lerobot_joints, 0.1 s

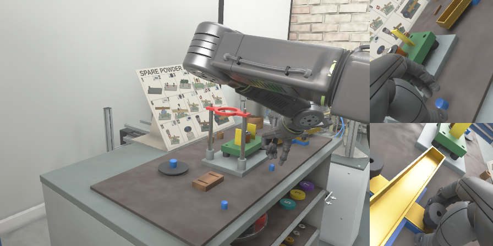R joints 77 65 -93 70 129 -72 -83, 494 -378 23, -11 3 -99, 20 98 0, 26, tips 13 19 104, 20 58 105, 6 58 105, -9 36 47, -18 35 43. L joints 100 6 -117 124 40 -69 107, 373 -89 49, 5 -2 -100, -88 48 -6, 25, tips 12 -21 105, 20 -58 105, 5 -58 106, -8 -34 56, -17 -33 50. Torso joints 716. Base. Camera 29 688 397, 64 -71 -29, -75 -67 0
{"right_j1.pos": 76.8, "right_j2.pos": 65.0, "right_j3.pos": -93.1, "right_j4.pos": 70.3, "right_j5.pos": 129.2, "right_j6.pos": -71.9, "right_j7.pos": -83.1, "right_grip.pos": 33, "right_thumb_x.pos": 12.8, "right_thumb_y.pos": 19.2, "right_thumb_z.pos": 104.5, "right_index_x.pos": 19.8, "right_index_y.pos": 58.3, "right_index_z.pos": 105.4, "right_middle_x.pos": 6.5, "right_middle_y.pos": 58.1, "right_middle_z.pos": 105.4, "right_ring_x.pos": -8.8, "right_ring_y.pos": 35.7, "right_ring_z.pos": 46.8, "right_little_x.pos": -18.2, "right_little_y.pos": 34.9, "right_little_z.pos": 42.7, "left_j1.pos": 99.7, "left_j2.pos": 6.2, "left_j3.pos": -116.9, "left_j4.pos": 124.2, "left_j5.pos": 39.6, "left_j6.pos": -69.2, "left_j7.pos": 106.9, "left_grip.pos": 31, "left_thumb_x.pos": 12.2, "left_thumb_y.pos": -20.6, "left_thumb_z.pos": 104.7, "left_index_x.pos": 20.0, "left_index_y.pos": -57.7, "left_index_z.pos": 105.4, "left_middle_x.pos": 4.9, "left_middle_y.pos": -58.0, "left_middle_z.pos": 105.7, "left_ring_x.pos": -8.3, "left_ring_y.pos": -34.1, "left_ring_z.pos": 55.7, "left_little_x.pos": -17.4, "left_little_y.pos": -33.1, "left_little_z.pos": 50.3, "t1.pos": 716.1, "forward.pos": 0.0, "left.pos": 0.0, "turn_left.pos": 0.0}

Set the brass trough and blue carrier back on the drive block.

{"right_j1.pos": 76.7, "right_j2.pos": 65.1, "right_j3.pos": -93.2, "right_j4.pos": 70.6, "right_j5.pos": 129.1, "right_j6.pos": -71.7, "right_j7.pos": -83.1, "right_grip.pos": 38, "right_thumb_x.pos": 12.8, "right_thumb_y.pos": 17.2, "right_thumb_z.pos": 104.5, "right_index_x.pos": 19.8, "right_index_y.pos": 61.3, "right_index_z.pos": 105.4, "right_middle_x.pos": 6.5, "right_middle_y.pos": 61.1, "right_middle_z.pos": 105.4, "right_ring_x.pos": -9.0, "right_ring_y.pos": 36.0, "right_ring_z.pos": 46.5, "right_little_x.pos": -17.9, "right_little_y.pos": 34.9, "right_little_z.pos": 42.7, "left_j1.pos": 99.9, "left_j2.pos": 6.6, "left_j3.pos": -117.8, "left_j4.pos": 122.9, "left_j5.pos": 39.3, "left_j6.pos": -67.7, "left_j7.pos": 106.5, "left_grip.pos": 31, "left_thumb_x.pos": 12.5, "left_thumb_y.pos": -21.0, "left_thumb_z.pos": 104.7, "left_index_x.pos": 19.9, "left_index_y.pos": -56.9, "left_index_z.pos": 105.4, "left_middle_x.pos": 4.4, "left_middle_y.pos": -58.8, "left_middle_z.pos": 105.5, "left_ring_x.pos": -8.4, "left_ring_y.pos": -34.1, "left_ring_z.pos": 55.0, "left_little_x.pos": -17.2, "left_little_y.pos": -33.1, "left_little_z.pos": 50.5, "t1.pos": 718.1, "forward.pos": 0.1, "left.pos": -0.1, "turn_left.pos": 0.0}
